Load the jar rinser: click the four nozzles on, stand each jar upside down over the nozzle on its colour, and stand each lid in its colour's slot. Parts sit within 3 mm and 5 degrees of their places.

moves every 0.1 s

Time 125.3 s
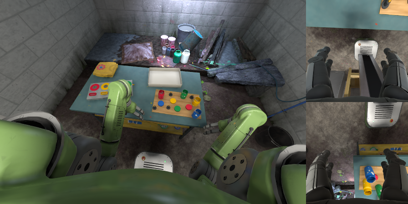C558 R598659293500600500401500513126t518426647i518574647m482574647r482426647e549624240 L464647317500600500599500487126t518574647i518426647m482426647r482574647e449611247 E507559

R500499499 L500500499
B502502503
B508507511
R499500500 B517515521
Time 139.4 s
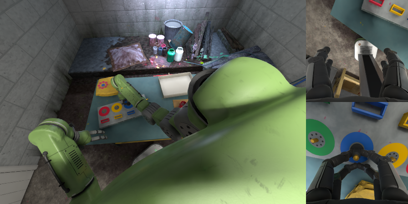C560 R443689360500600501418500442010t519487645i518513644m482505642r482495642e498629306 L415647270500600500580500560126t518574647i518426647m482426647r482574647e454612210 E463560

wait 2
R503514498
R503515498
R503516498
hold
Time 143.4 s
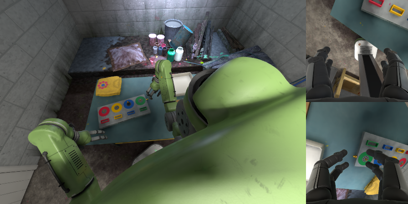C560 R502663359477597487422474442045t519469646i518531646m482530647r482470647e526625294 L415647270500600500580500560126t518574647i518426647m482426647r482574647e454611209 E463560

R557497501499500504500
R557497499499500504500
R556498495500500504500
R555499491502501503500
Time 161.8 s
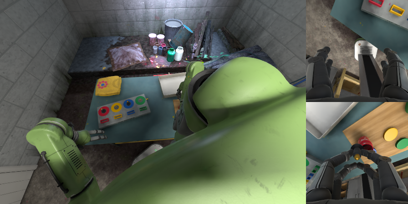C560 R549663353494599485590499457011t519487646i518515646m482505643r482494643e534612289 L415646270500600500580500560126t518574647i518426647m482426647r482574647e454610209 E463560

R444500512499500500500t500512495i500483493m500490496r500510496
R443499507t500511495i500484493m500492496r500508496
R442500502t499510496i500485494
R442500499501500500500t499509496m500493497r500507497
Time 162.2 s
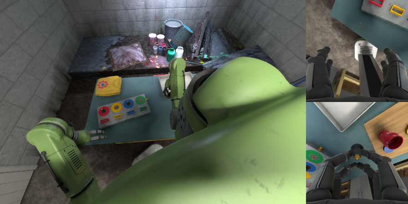C560 R526663357495599484590498457011t519487646i518515646m482506644r482494644e530614291 L415646270500600500580500560126t518574647i518426647m482426647r482574647e454610209 E463560

R442501496i500486495m500494497r500506497e489503500
R442501494501500500500t500509496e488499500
R442502493502500500500e488500500
R442503491503500500500e487502501
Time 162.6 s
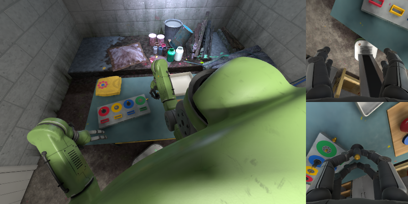C560 R502664356496599485591497458012t518487646i518515646m482506644r482494644e525614292 L415647270500600500580500560126t518574647i518426647m482426647r482574647e454611209 E463560

R442504490503500500500
R443503489503500500500
R443504489503500500500
R443505489503500500500
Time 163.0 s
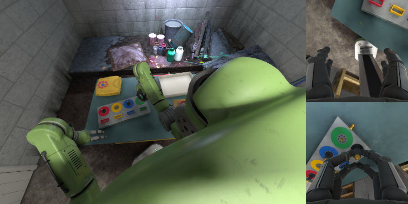C560 R478665352498599489591497458012t518487646i518515646m482506644r482494644e518616294 L415646270500600500580500560126t518574647i518426647m482426647r482574647e455610209 E463560

R443506489503500500500
R443506488503500501500
R444508488503500501500
R444510488504500500500
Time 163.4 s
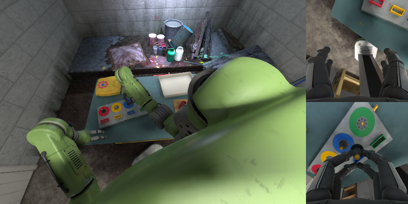C560 R455668347499600492591497458012t518487646i518515646m482506644r482494644e508619297 L415646270500600500580500560126t518574647i518426647m482426647r482574647e455610209 E463560

R445513489504500500500
R445516491504500501500
R448519493503500501500
R452520494503500501500
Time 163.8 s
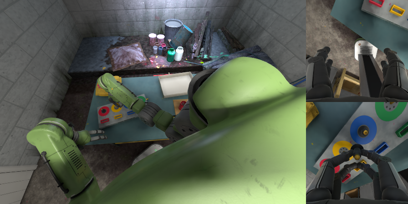C560 R435673344501600496591498458012t518487646i518515646m482506644r482494644e494619301 L415646270500600500580500560126t518574647i518426647m482426647r482574647e455610209 E463560

R463519495503500501500
R475517497
R488510498
hold
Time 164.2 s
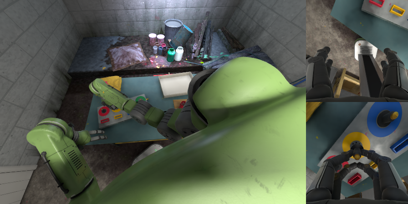C560 R420681342501600499591499458012t518487646i518515646m482506644r482494644e486617302 L416646270500600500580500560126t518574647i518426647m482426647r482574647e455610209 E463560

R502500501501500501500
R502500501
hold
R500504500501500500500
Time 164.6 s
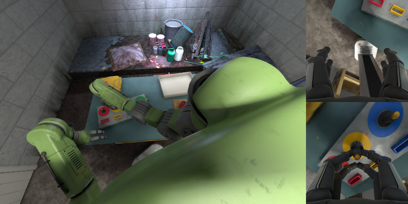C560 R420681342500600500591500458012t518487646i518515646m482506644r482494644e485618302 L415646270500600500580500560126t518574647i518426647m482426647r482574647e455610209 E463560

R500507500502500500500
R501508500
R501507500501500500500
R502506499
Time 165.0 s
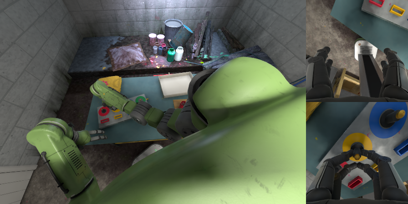C560 R420684343501600502591500458012t518487646i518515646m482506644r482494644e485618301 L416646270500600500580500560126t518574647i518426647m482426647r482574647e455610209 E463560

R501506499i499486494
R501508500i499486494
R502510499i499486494r500507497
R502509499t501509496i499485494m500492496r500508496
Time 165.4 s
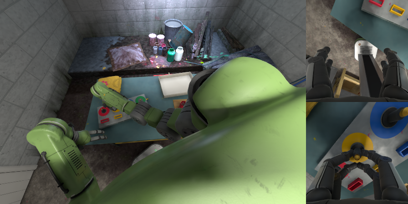C560 R420686343501600502591500458012t518487646i518515645m482506644r482494644e485619302 L415646270500600500580500560126t518574647i518426647m482426647r482574647e455610210 E463560

Rt501511496i499483494m500491496r500509496
R502505500t500512495i499482493m500489495r500511495
Rt500513495i499481493m500488494r500512494
Rt500512495i499481493
R503508500i499481493
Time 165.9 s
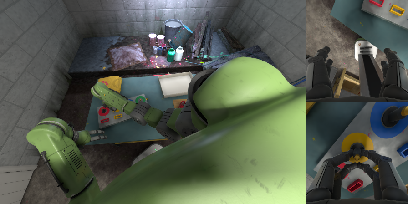C560 R419687343501600502591501458011t519488646i518515645m482505643r482494643e485619302 L415646270500600500580500560126t518574647i518426647m482426647r482574647e455610210 E463560

R503511500i499481493m500489495r500511495
R503514499i499482493
R504516499
R504516499
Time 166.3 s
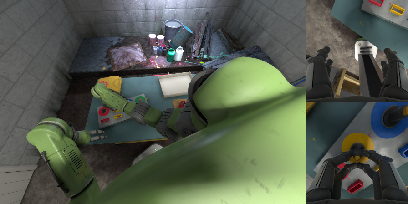C560 R419688344500600504591501458011t519488645i518515644m482505644r482494643e484619302 L415646270500600500580500560126t518574647i518426647m482426647r482574647e454611211 E463560

Rt500513495i500479493m500488494r500512494
Rt500514494i500479492m500487493r500513493
Ri500477491m500486492r500514492
R504510499
R503504500t500514494
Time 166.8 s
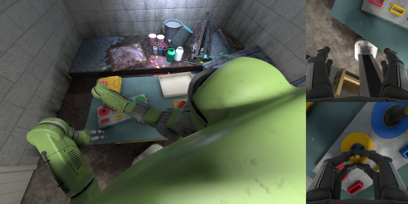C560 R419688343500600503591501458011t519488645i518515645m482505643r482494643e484620302 L415646270500600500580500560126t518574647i518426647m482426647r482574647e454611210 E463560

R503498500m500485492r500515492
R502496500
hold
Ri500479491m500487493r500513493
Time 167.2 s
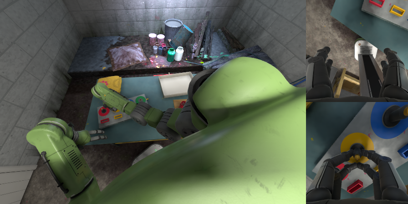C560 R420688342501600502591500458011t519488646i518515646m482505643r482494643e486619301 L416646270500600500580500560126t518574647i518426647m482426647r482574647e455610209 E463560

hold
Rt500510496i500485494m500491496r500509496
R501498500t500504499i500495499m500497499r500503499
R501499500t500500499i500501500m500501500r500499500
Rt500499500i500501500
Rt500499499i500501499m500501499r500499499
Rt500498500i500502500m500502500r500498500
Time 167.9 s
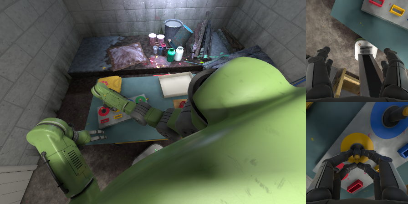C560 R420688342501600502591500458016t519485646i518517646m482507643r482492643e485619301 L416646270500600500580500560126t518574647i518426647m482426647r482574647e455610209 E463560

Rt500495500i500506500m500508501r500492501
Rt500489500i500512500m500516502r500484502
Rt500487500i500514500m500519502r500481502
R502500499t500490500i500509500m500515502r500485502
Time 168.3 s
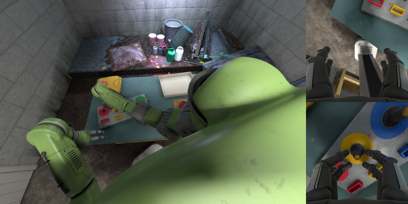C560 R420688342501600502591500458041t519472646i518529646m482524646r482476646e485619301 L415646270500600500580500560126t518574647i518426647m482426647r482574647e455610209 E463560

Ri500504500m500509501
hold
Rm500502500r500498500
hold
Rm500501500
R501489499
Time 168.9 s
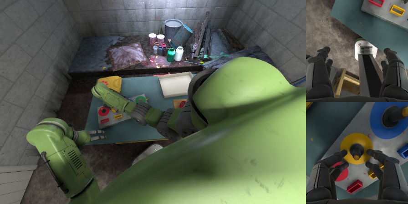C560 R420688342501600502591500458046t519469646i518531646m482530646r482470646e486620301 L415646270500600500580500560126t518574647i518426647m482426647r482574647e455610209 E463560

R502473499
R510462505
R526462514500500501500
R541468521
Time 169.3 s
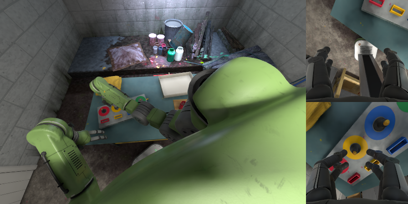C560 R423677344500600502591501458046t519469646i518531646m482530646r482469646e489618301 L416646270500600500580500560126t518574647i518426647m482426647r482574647e455610209 E463560

R550476522
R554483519499500500500
R556488517
R558492515
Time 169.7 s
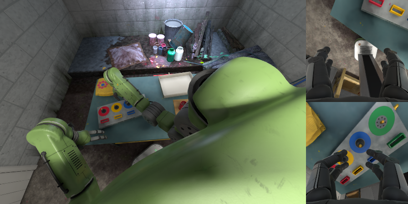C560 R445667353498600502591502458046t519469646i518531646m482531646r482469646e502619300 L415646270500600500580500560126t518574647i518426647m482426647r482574647e455610209 E463560

R558495514
R559496513
R559497512
R559498511
